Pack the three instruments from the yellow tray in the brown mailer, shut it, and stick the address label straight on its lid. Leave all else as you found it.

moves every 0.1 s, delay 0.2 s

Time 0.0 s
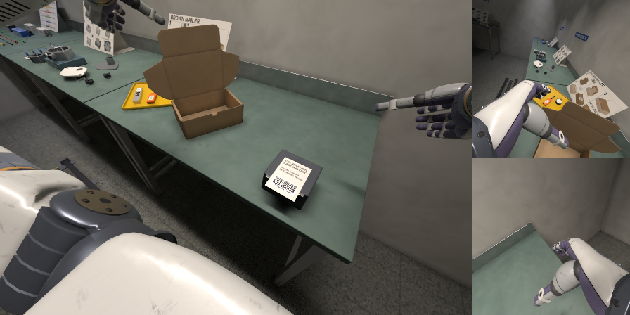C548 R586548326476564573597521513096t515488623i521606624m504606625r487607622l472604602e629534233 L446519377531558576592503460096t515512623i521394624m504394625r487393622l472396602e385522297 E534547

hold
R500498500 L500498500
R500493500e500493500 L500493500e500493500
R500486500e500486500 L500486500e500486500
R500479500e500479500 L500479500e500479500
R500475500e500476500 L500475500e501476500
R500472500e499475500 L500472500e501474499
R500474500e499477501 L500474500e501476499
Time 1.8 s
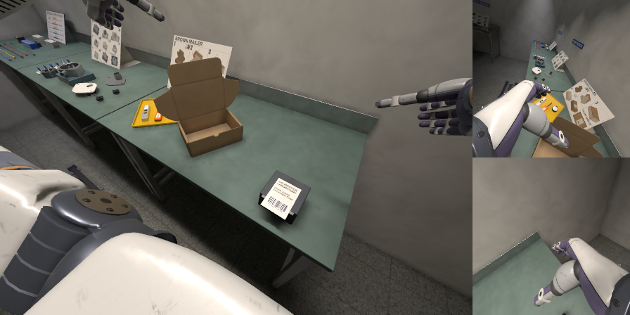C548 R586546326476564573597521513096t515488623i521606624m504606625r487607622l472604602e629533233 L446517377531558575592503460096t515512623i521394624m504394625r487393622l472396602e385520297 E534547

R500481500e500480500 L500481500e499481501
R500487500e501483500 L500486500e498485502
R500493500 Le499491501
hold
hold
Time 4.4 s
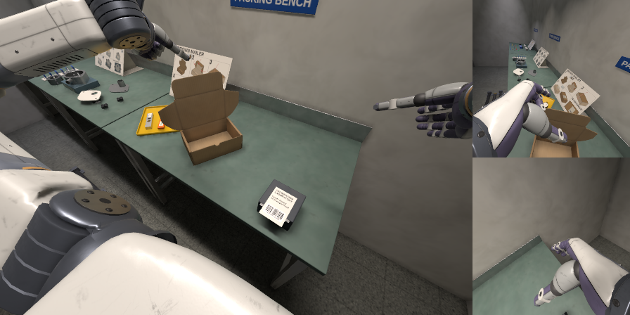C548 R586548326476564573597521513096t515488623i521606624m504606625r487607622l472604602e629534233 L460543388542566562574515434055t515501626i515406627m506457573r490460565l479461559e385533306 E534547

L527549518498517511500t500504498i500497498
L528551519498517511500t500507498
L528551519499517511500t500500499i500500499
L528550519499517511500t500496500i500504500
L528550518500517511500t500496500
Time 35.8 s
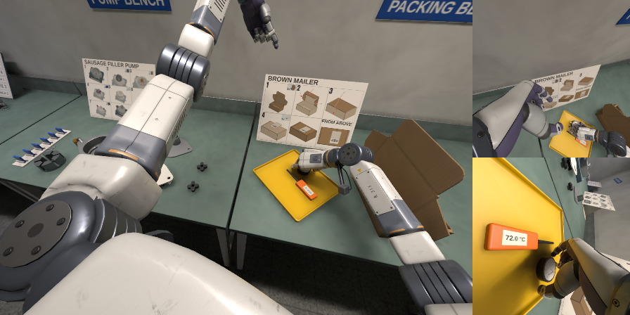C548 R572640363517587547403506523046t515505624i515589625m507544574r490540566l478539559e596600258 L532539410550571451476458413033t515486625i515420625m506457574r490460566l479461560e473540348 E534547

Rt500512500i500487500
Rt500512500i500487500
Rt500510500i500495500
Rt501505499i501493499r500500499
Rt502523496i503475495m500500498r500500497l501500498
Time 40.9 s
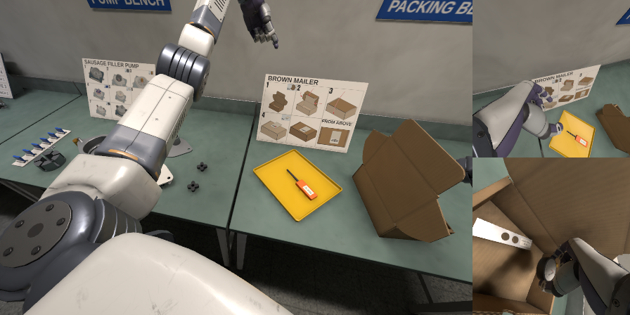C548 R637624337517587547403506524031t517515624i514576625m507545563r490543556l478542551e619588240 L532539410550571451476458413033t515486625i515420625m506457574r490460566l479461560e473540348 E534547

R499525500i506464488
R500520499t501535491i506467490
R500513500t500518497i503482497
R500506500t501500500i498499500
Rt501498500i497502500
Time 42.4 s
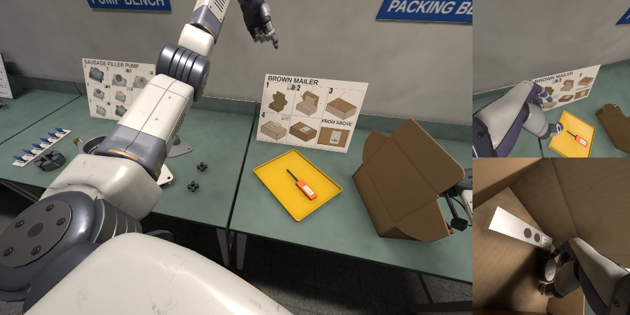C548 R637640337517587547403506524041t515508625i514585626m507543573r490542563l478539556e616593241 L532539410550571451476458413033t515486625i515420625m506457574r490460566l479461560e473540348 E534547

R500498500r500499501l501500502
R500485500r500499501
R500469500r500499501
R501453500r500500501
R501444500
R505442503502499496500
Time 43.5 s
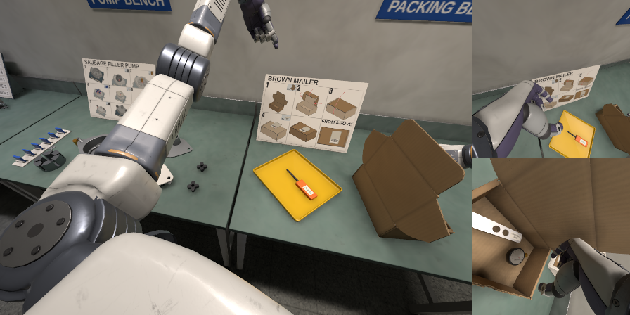C548 R641604340524582551404515522040t515509625i514585626m507543574r490540566l479539560e622577244 L532539410550571452476458413033t515486625i515420625m506457574r490460566l479461560e473540348 E534547

R505441517500495494500
R499442518499494494500
R490442519499493494500t500506500i501494500r500500499l500500499
R481446520498492494500t500499500i501501500r499500500l500499500
R469454519497490495500t500509499i501492499m500500499r500500499l500500499
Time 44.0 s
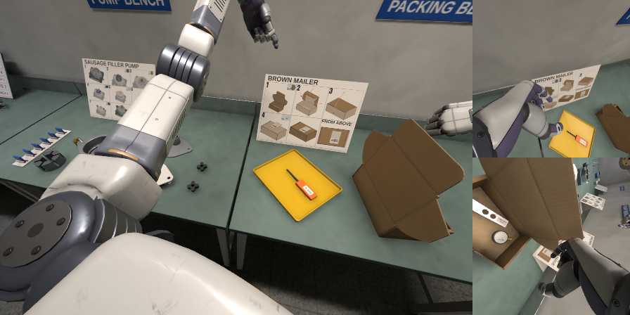C548 R644578348528580554404524515040t515509625i514585626m507543574r490540566l479539560e619558255 L532539410550571452476458413033t515486625i515420625m506457574r490460566l479461560e473540348 E534547

R458463517496489495500t500499500i500501500m500500501r500500501l500500501
R449480512495489496500
R444494508494489497500
R444510503494490499500t500499500
R445520499494491500500t500501500i500499500
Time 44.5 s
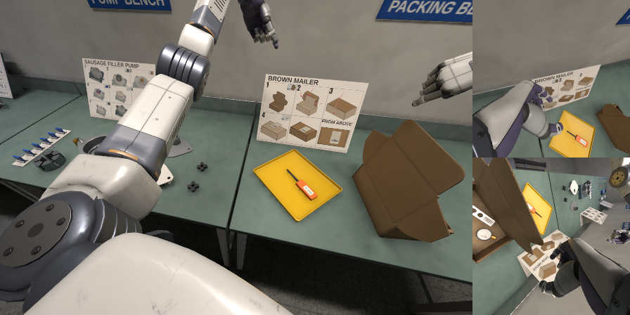C548 R625557356526580554406533495036t515511625i515582626m507543574r490540566l479539560e605539268 L532539410551571451476458413033t515486625i515420625m506457574r490460566l479461560e474540348 E534547

R448528495494492501500t500506500i500495500m500500499r500500499l500500499e508527497
R450533493494492502500t499500500i500500499e510520493
R454538491494492503500t500499500i500501500e508522495
R457542489494493503500t500498500i500501500e505528495
R460546488494493504500m500500501r500500501
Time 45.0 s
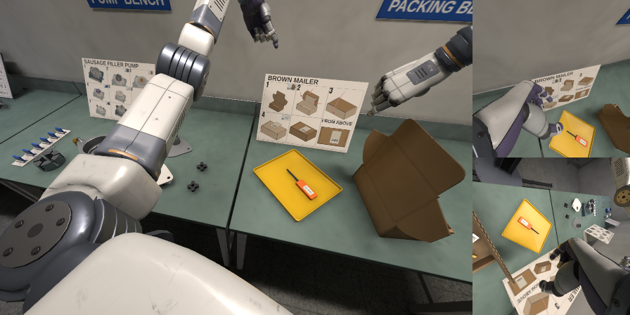C548 R601567355519585549408533479033t515514625i515580625m507543574r490540566l478539559e607549268 L532539410550571451476458413033t515486625i515420625m506457574r490460566l479461560e473539348 E534547

R464546487494493504500t500501500
R467549486494494504500
R469551484494494505500i500499500
R474551484493495506500t500505500i500495500m500500499r500500499
R477553484493494507500t500500499i500499500r500500499
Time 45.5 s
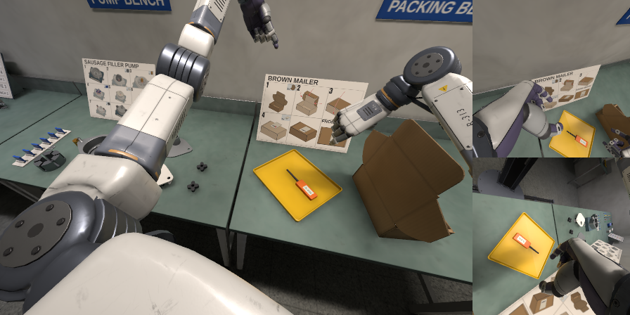C548 R581589349509590542410525465035t515513625i515581626m507543575r490540566l478539559e608564266 L532539410550571451476458413033t515486625i515420625m506457574r490460566l479461560e473540348 E534547

R481555485492495507500t500500499r499500500
R485554486492495508500t500499500r500500501
R491546490492496509500m500500501
R496536494493497509500
R499520498496498506500
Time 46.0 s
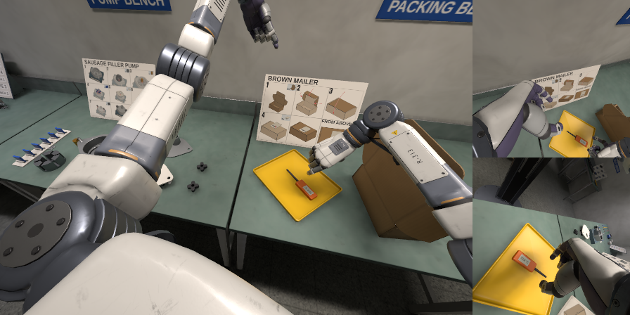C548 R569618340494595529412508454033t515514624i515579625m507543574r490540566l478539559e605582263 L532539410550571451476458413033t515486625i515420625m506457574r490460566l479461560e473540348 E534547

hold
hold
hold
hold
R500511500
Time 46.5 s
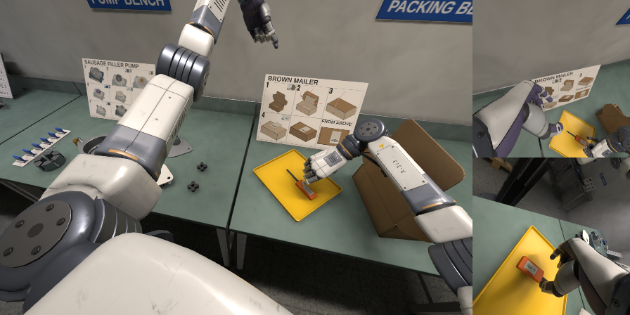C548 R568626339486596524412500452032t515514624i515579625m507543575r490540566l478539559e603584264 L532539410550571452476458413033t515486625i515420625m506457574r490460566l479461560e473540348 E534547

R500522500
R500530499
R500528500
R500525500
R499519500
R500511500
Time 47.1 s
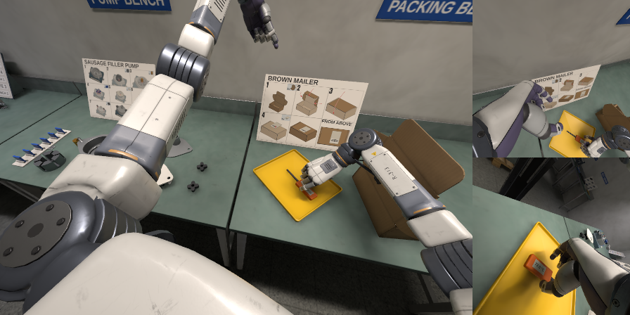C548 R568635339486596524412500452032t515514624i515579625m507543575r490540566l478539559e601588263 L532539410550571451476458413033t515486625i515420625m506457574r490460566l479461560e473540348 E534547

hold
hold
Rt500506500i500494500
R500500500t500512500i500488500
Rt500512500i500488500
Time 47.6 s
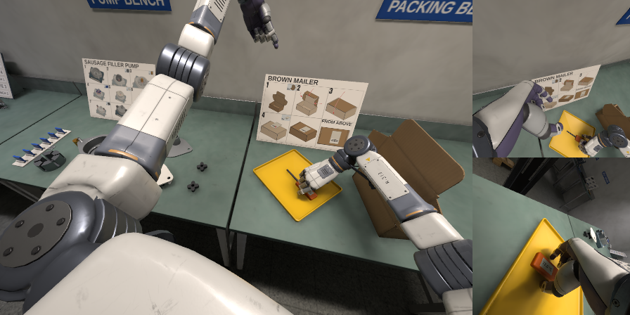C548 R568640339486596524412500452032t515514624i515579625m507543575r490540567l478539559e600589263 L532539410550571451476458413033t515486625i515420625m506457574r490460566l479461560e473540348 E534547

Rt500511500i500492500
Rt500499500i500498500
Rt501515495i502482494m500500498r500500498l501500499
Rt503532488i505466486m500500497r500500497l501500497
Rt505543480i508458478m500500497r500500497
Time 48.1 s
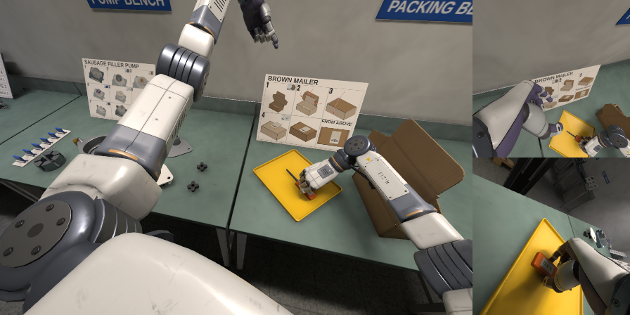C548 R568640339486596524412500452018t515524625i515570626m507543575r490540566l478539559e600589263 L532539410550571451476458413033t515486625i515420625m506457574r490460566l479461560e473540348 E534547

R500498500m500500497r500500497l501500497
R500486500t506543480i505458478m500500497r500500497
R500471500500501499500t507542480i507458478m500500497r500500497l501501498
R500460500503502494500m500500497r500500497l500500498e512489496
R499458499506504489500
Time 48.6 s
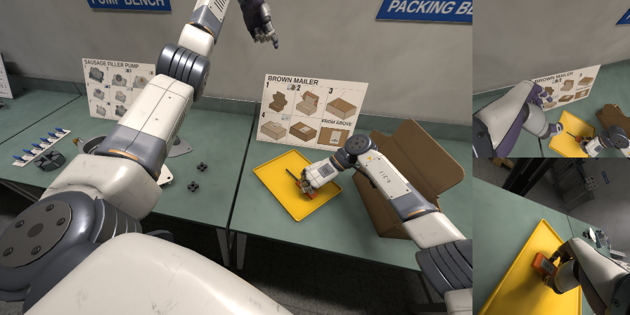C548 R568637339487596524412500452015t514526624i516568625m507543569r490540562l479539555e600589263 L532539410550571451476458413033t515486625i515420625m506457574r490460566l479461560e473540348 E534547

R501453499509505485500t506540481m500500497r500501497l500501498
R504449500510506485500
R509445500510506485500t505539482i507458479m500500497
R512445499508506487500m500501498r499501499l500501499
R516444498507506489500
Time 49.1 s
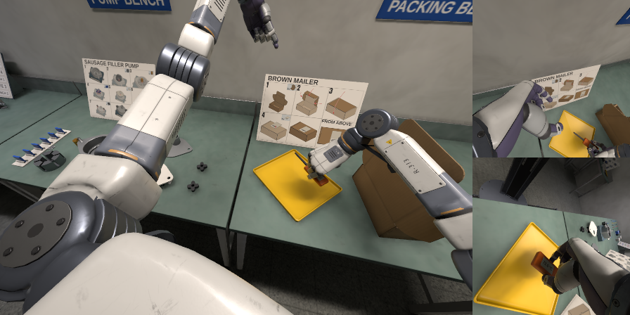C548 R570614339508593536411524460015t515526624i515568625m507543565r491541558l479540552e608581260 L532539410550571451476458413033t515486625i515420625m506457574r490460566l479461560e473540348 E534547

R520446498507506491500
R524447497507506493500m500501499r500501499l500501499
R528448496506506494500
R531451495505505495500
R534453493505505496500
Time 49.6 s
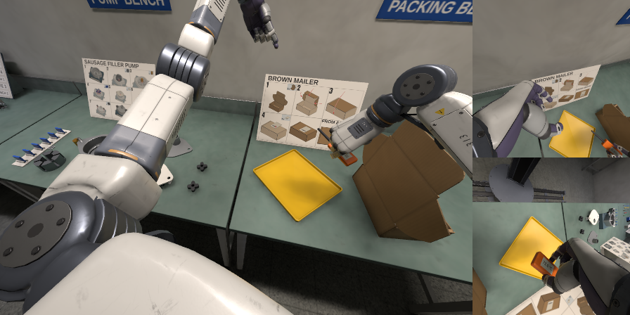C548 R580587339528585546413543474015t515526624i516568625m507545563r490542557l478542551e615566258 L532539410550571451476458413033t515486625i515420625m506457574r490460566l479461560e473540348 E534547

R537457492504505497500
R541460491504506498500
R545465489504506500500
R548469487503506501500
R552476486503507503500
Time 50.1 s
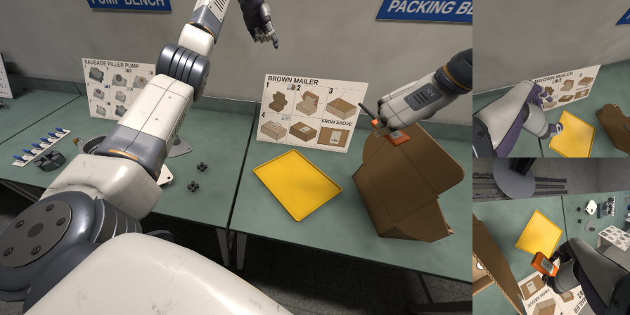C548 R598565335537579549414549485015t515526624i516568625m507545563r490542556l478542551e621554253 L532539410551571451476458413033t515486625i515420625m506457574r490460566l479461560e473540348 E534547

R553485485502507504500
R555497483502507506500
R554508482501508508500
R550523483500508509500
R543535485499508510500
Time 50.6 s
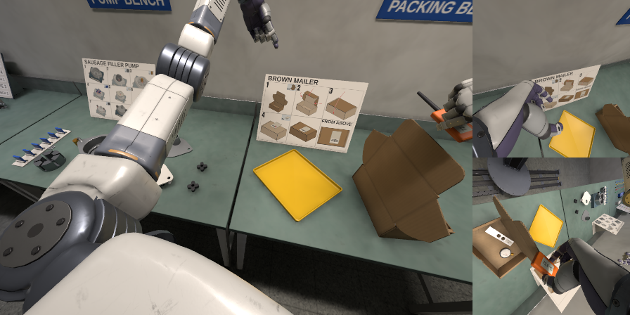C548 R627558326536580548409541499015t515526624i516568625m507545563r490542556l478542551e628550240 L532539410551571451476458413033t515486625i515420625m506457574r490460566l479461560e473540348 E534547

R534545487498508511500
R526551489498508511500
R517555492497507511500
R512557493497507511500e500530491
R506557495496507511500
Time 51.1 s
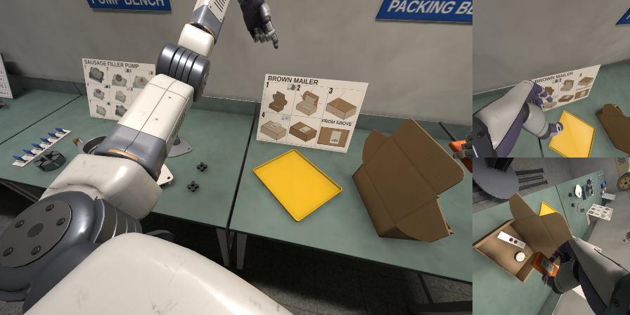C548 R643580320526588541403524510015t515526624i516568625m507545563r490542556l478542551e631562231 L532539410550571451476458413033t515486625i515420625m506457574r490460566l479461560e473540348 E534547

R503558497496507511500t506539482i507458479r500501499
R500558499495507511500
R499556500495507511500
R499548500495507510500
R500538500495506508500i508460480
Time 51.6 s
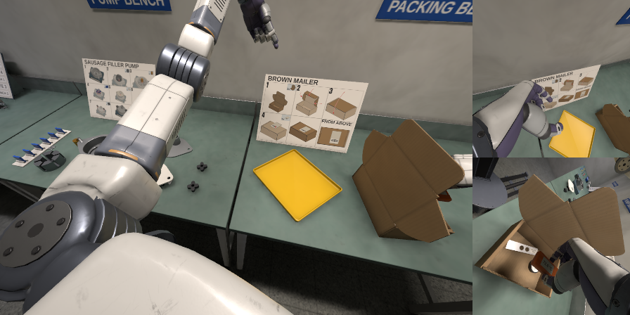C548 R644606318514594533402508520015t517526624i515568625m507545563r490543556l478542550e630573230 L532539410550571452476458413033t515486625i515420625m506457574r490460566l479461560e473540348 E534547

R499521500t504538483i508460481
R499508500
R500500500500500500500t503538483i508461481
Rt502537484
Ri508461482
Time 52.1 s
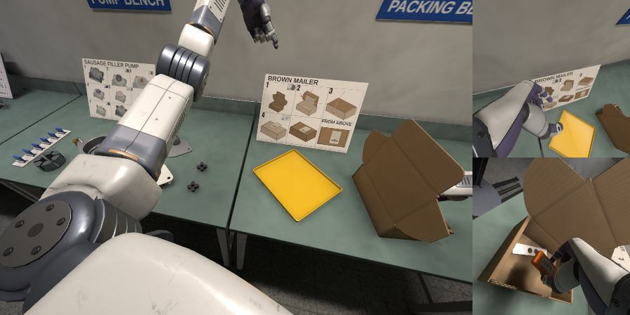C548 R643620318507596527403500526016t518526624i515568625m507545563r490543556l478542550e627579232 L532539410550571451476458413033t515486625i515420625m506457574r490460566l479461560e473540348 E534547

hold
R500504500500498500500
R501512500500494500500
R502523500500493500500
R502532500500495500500t501536485i507462482
R501536500
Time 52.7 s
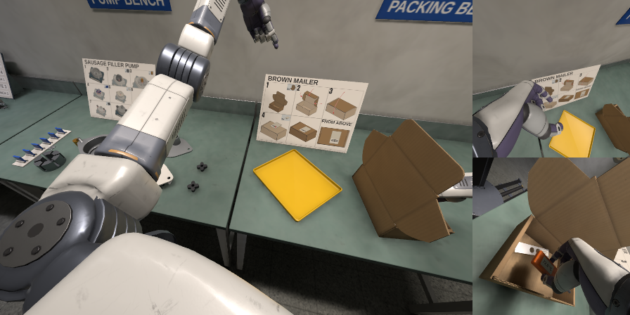C548 R644624318505596527402500520016t517526624i515568625m507545563r490543556l478542550e626579235 L532539410550571452476458413033t515486625i515420625m506457574r490460566l479461560e473540348 E534547

R500534500500499500500
R500528499t502537484i506461481
R500522500t503538483i506460480
R500515500t502520494i502478493
Rt502500500i499500500
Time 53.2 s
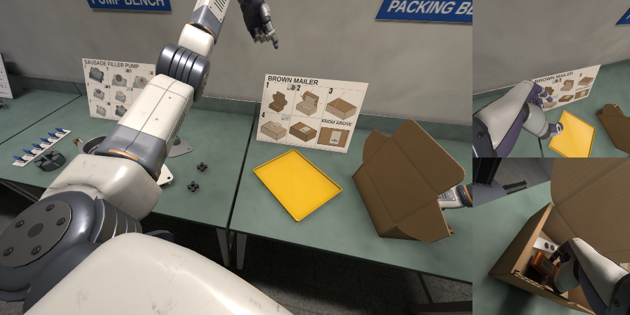C548 R644639318505596527402500518015t514526624i517568625m507545563r490543556l478542550e623584238 L532539410550571452476458413033t515486625i515420625m506457574r490460566l479461560e473540348 E534547

Rt502498500i500502500
Rt501497500i501504500
Rt500492500i500507500m500499503r500499502l500499501
Rt500492500i500507500m500499506r500498506l501498505
R501500500i500502500r500499504l500498504
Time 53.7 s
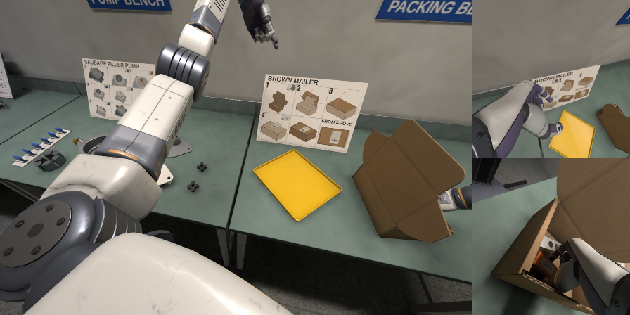C548 R644641318505596527402500518022t515522624i516573625m507545563r490542556l478542551e622584238 L532539410550571451476458413033t515486625i515420625m506457574r490460566l479461560e473540348 E534547

Ri500499500m500500506l500500504
Rm500500505r500499505l500499504
Ri499499500m500499505l501499504
Rt499500500r500499504
Rt500501500r500500502
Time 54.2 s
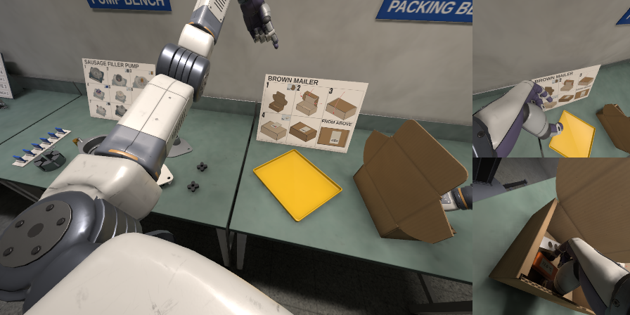C548 R644641318505596527402500518028t515516624i516575625m507544572r490540563l478540557e622584238 L532539410550571451476458413033t515486625i515420625m506457574r490460566l479461560e473540348 E534547

Rl500500501
R500498500t500502501
R500486500t500502500
R500471500
R500455500
R500446500
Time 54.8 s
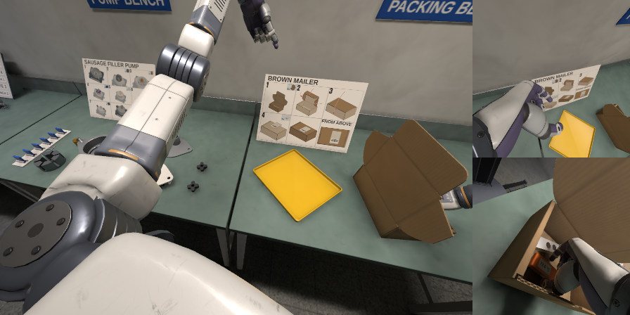C548 R644637318505596527402500518026t515518624i515575625m507543574r490540566l479539560e623584238 L532539410550571451476458413033t515486625i515420625m506457574r490460566l479461560e473540348 E534547

R502443500
R506446499
R511459499
R515473499
R511488499
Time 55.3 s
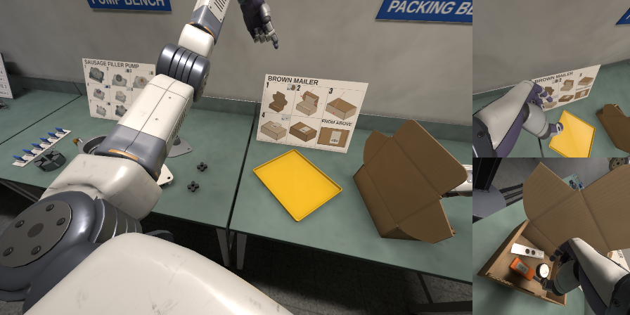C548 R646610318505596527402500518025t515519624i515575625m507543574r490540566l479539560e628572236 L532539410550571451476458413033t515486625i515420625m506457574r490460566l479461560e473540348 E534547

R505496500
hold
hold
hold
B501498501
B503492504
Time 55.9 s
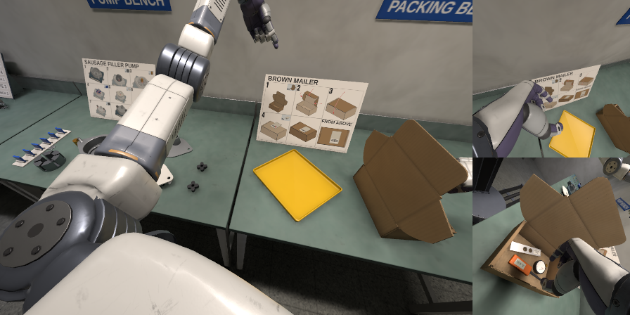C548 R649607318505596527402500518025t515519624i515575625m507543574r490540566l479539560e627569238 L532539410550571451476458413033t515486625i515420625m506457574r490460566l479461560e473540348 E534547

B506483509
B510474515
B514464520
B516456524
B517449528
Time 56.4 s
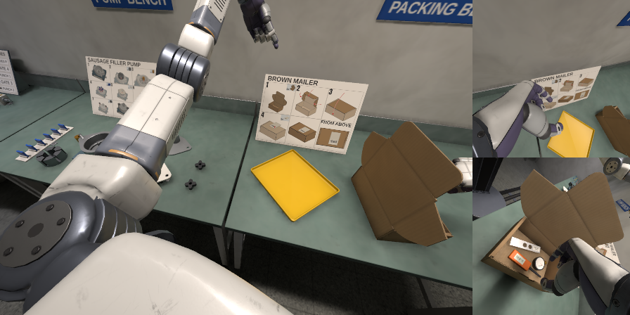C548 R649607318505596527402500518025t515519624i515575625m507543574r490540566l479539560e628569238 L532539410551571452476458413033t515486625i515420625m506457574r490460566l479461560e474540348 E534547

B518444531
B519438534
B518434535
B517432537
B516430538
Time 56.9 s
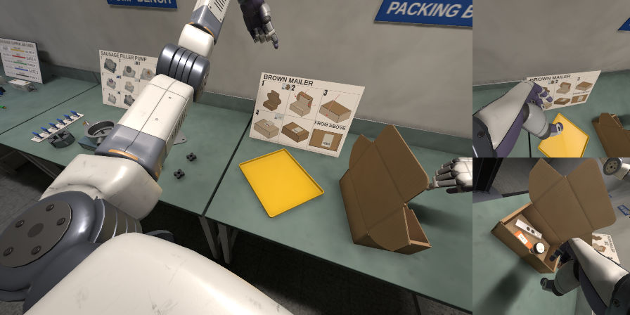C548 R649607317505596527402500518025t515519624i515575625m507543574r490540566l479539560e628569238 L532539410551571451476458413033t515486625i515420625m506457574r490460566l479461560e474540348 E534547

B514431537
B511432537
B509435536
B507440533
B505446529
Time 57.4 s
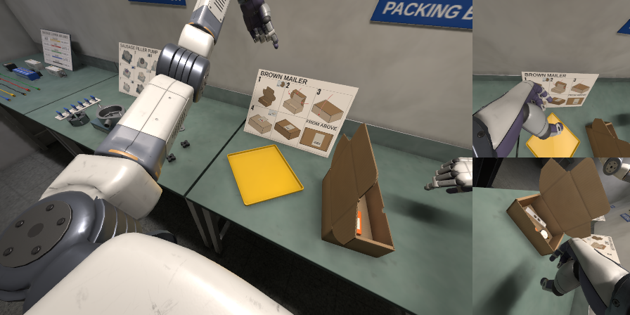C548 R649607318504596527402500518025t515519624i515575625m507543574r490540566l479539560e624569238 L532539410550571452476458413033t515486625i515420625m506457574r490460566l479461560e472540350 E534547

B503453526
B501459523
B500467518
B501477513
B501486508
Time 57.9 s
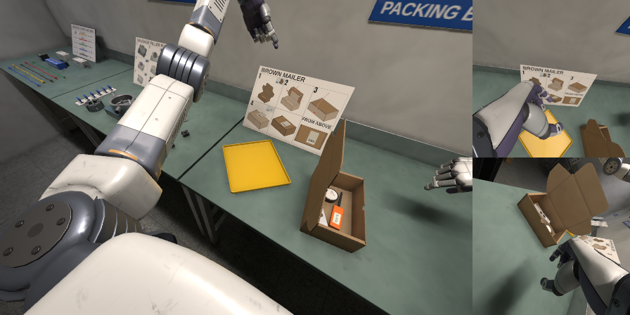C548 R649607318504596527402500518025t515519624i515575625m507543574r490540566l479539560e627569239 L532539410550572452476458413033t515486625i515420625m506457574r490460566l479461560e473540349 E534547

hold
hold
hold
hold
hold
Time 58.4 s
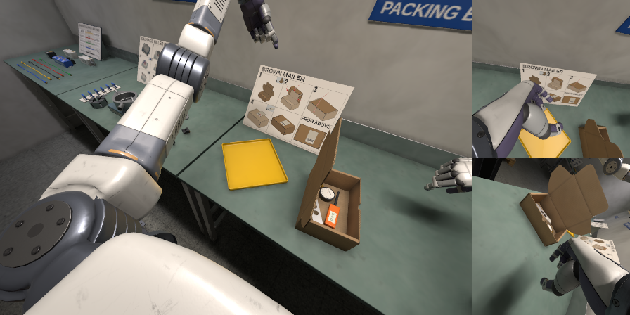C548 R649607318505596527402500518025t515519624i515575625m507543574r490540566l479539560e627569238 L532539410550571451476458413033t515486625i515420625m506457574r490460566l479461560e473540348 E534547

hold
hold
hold
hold
E491500
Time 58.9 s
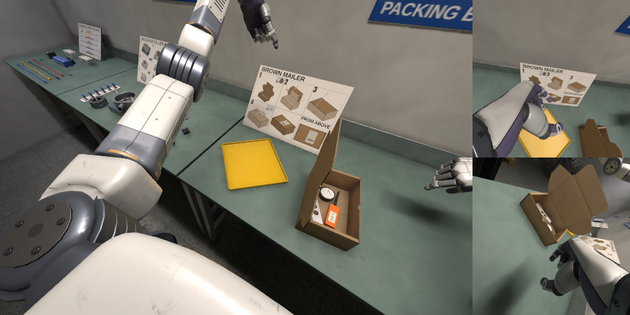C548 R649607318505596527402500518025t515519624i515575625m507543574r490540566l479539560e627569238 L532539410550571451476458413033t515486625i515420625m506457574r490460566l479461560e473540348 E534547

E468501
E435502
E401503
E374504
E359505
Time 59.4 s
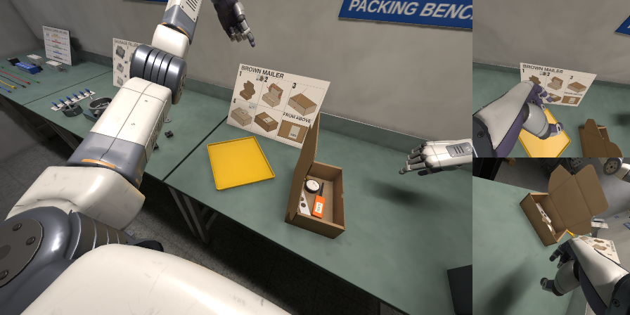C548 R634607339500596527400500503025t515519624i515575625m507543574r490540566l479539560e625569257 L505539412557571460489458410033t515486625i515420625m506457574r490460566l479461560e456540343 E525548

E357505
E369504
E394503
E430502
hold
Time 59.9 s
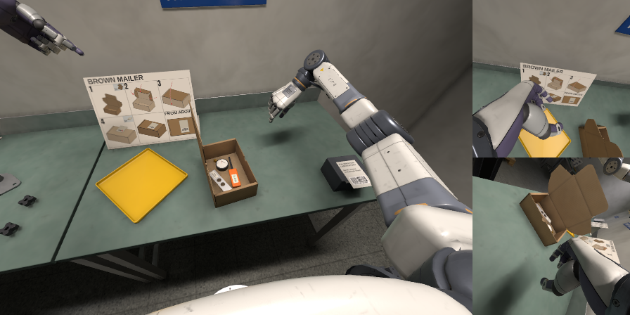C549 R524607400482596520425500434025t515519624i515575625m507543574r490540566l479539560e573569334 L379538365569571510554458427033t515486625i515420625m506457574r490460566l479461560e391539281 E482549

hold
hold
hold
hold
hold
hold
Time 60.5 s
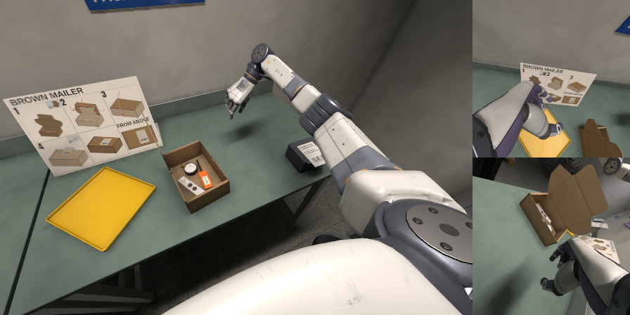C549 R502607402479596518434500424025t515519624i515575625m507543574r490540566l479539560e559569343 L363538348567571519563458435033t515486625i515420625m506457574r490460566l479461560e386539266 E474549

Lt500501500i500498501m500500502
Lt500508501i501490501m499498515r500501506l500501502
Lt500517500i504483500m498485536r499495532l501502517
Lt500522499i505482499m498453546r496467552l498487541
Lt500518498i505487499m499442533r498439545l492453544
Li503491498m500454512r499441521l492438523
Lr499470502l494454502
Lr500487498l500479494
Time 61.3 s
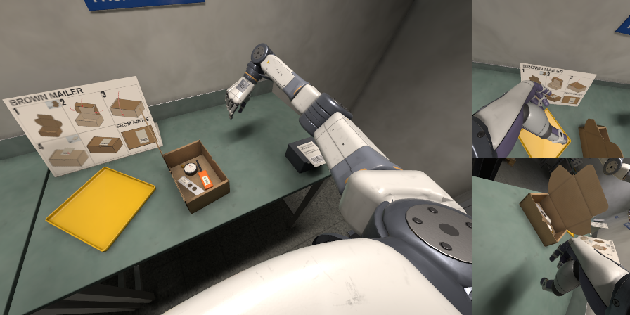C549 R502607402479596518434500424025t515519624i515575625m507543574r490540566l479539560e559569343 L363538348567571519563458435094t515510624i521398625m504406626r488416623l474432609e386539266 E474549

Ll501493497
Ll501495497
hold
hold
hold
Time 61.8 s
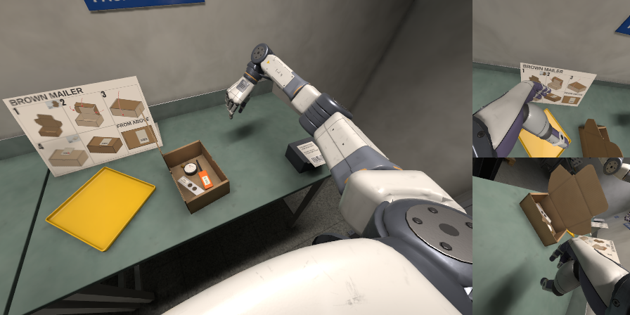C549 R502607402479596518434500424025t515519624i515575625m507543574r490540566l479539560e559569343 L363538348567571519563458435096t515512623i521394624m504394625r488394622l472397603e386539266 E474549

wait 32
R509495490501501505500 L506509505500497500500t500498501i500501501m500502500r500502500l499498499
R518490480503502510500i500498500 L512519509499495501500t500496501i500504501m500504500r500504500l499500500
R529486469503503515500i500499500 L517527512498493501500
R532483462503503518500i500499500 L519526513499493501500t500495501i500504501m500504500r500504500l500501501
R531484456503503520500t500501500 L519528513499493501500t500491502i500505501m500502500
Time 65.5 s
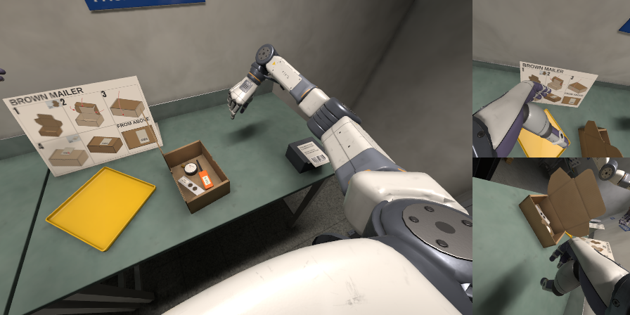C549 R505605399474594520434497425025t515519624i515575625m507543574r490540566l479539560e569572341 L365542350567572521565458437096t515511624i521396625m504396625r488396622l473399604e386544267 E474549

R526485454502503521500t500500501i500499500 L518529513499494501500t500496500i500504500m500504500r500503500l500501501
R518487453501503521500t500501500i501500500 L518529513499495501500t500493502i500505501r500503500
R511490453500503521500t500501500i500499500 L518530513499495500500t500481502i499510502m500506501r500505500l500503502
R500494453499502521500i499500500 L519530513499496500500t500501499i500502500m500504500
R489497455498502520500i499500500 L519529512499497500500m500504500r500504500l500502501
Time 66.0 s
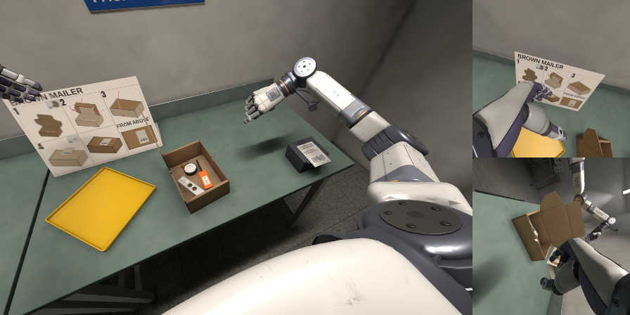C549 R516597379447580527433479429024t515519625i515574625m507543574r490540566l479539560e602579322 L373556357562574526573458446084t515502626i521403626m504402625r488401622l473402606e386559268 E474549

R474500459496502520500 L519530511499498500500i500497498
R462502466495503519500 L519531510t500502499i500501499m500504500r500504500l500502501
R452504476494502517500 L519531509t500498499i500504500l500503501
R446504485494502514500t500501500i501498500 L520530508500500499500i500505500m500505500r500504500l500504502
R443504494494501511500i501499500 L521530507499501498500t500497500i500504500r500503500
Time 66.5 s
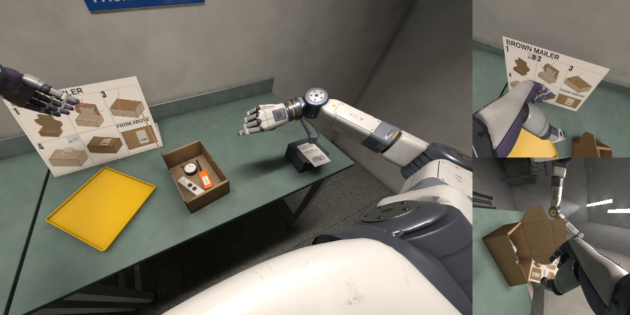C549 R508595358424560527441455433023t515520624i515573625m507543574r490540566l479539560e615580308 L383570363561574528575457450080t515501625i521407625m504407625r488407622l473405607e389571269 E474549

R442504500493501509500i501498500 L522530506499503497500t500495500i500504500m500504500r500504500l500504501
R442504507492501507500i499500500 L522530504499505497500t500495500i500503500r500503500
R443504511492502506500t500501500i500499500 L521529503500506497500t500496500i500505500m500504500r500504500l500503500e505516497
R443503514492502504500i499500500 L522529504499507496500t500495500r500504500l499500499
R444503516491501503500 L523528504499508494500t500495500i500504500m500505500r500505500l499498499
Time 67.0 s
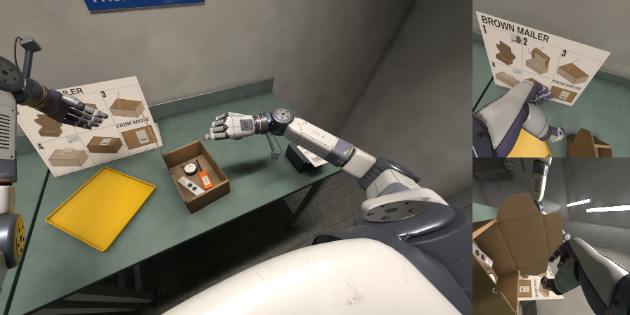C549 R480596354415548523449438441022t515521624i515572626m507543574r490540566l479539560e598597314 L394585365564572525572454448067t515495624i521413625m504413625r488413622l473414610e393581269 E474549

R445503519489501501500 L525527506498509493500t500496500i500503500l499497498
R449504520487501500500 L524525508497509493500t500496500i500503500m500504500r500503500l499497498
R461503515488501498500 L523519509497508494500t500496500m500501500l499492498
R475503509489501497500 L519513508497505495500t501483498i500509499m500505499l499493498
R489501504 L512506505498503497500t500494500i500503500m500502500l499502499
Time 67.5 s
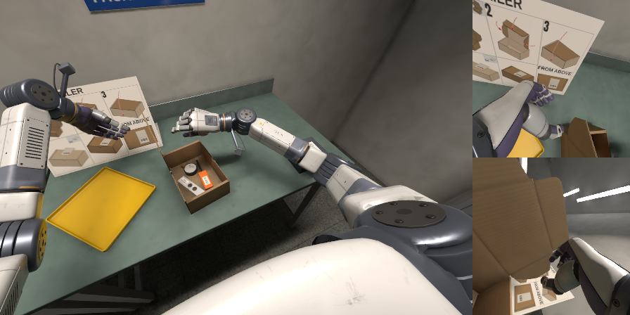C549 R452598362413547516451426453021t516521624i515572626m507543574r490540566l479539560e572603324 L406599368574566514560446440055t515489624i521419625m504419626r488419622l473418611e398587270 E474549

Lt499502500i500499500m499500500
hold
R501500501500500500500
Lt500502500i500499500m500499500
hold
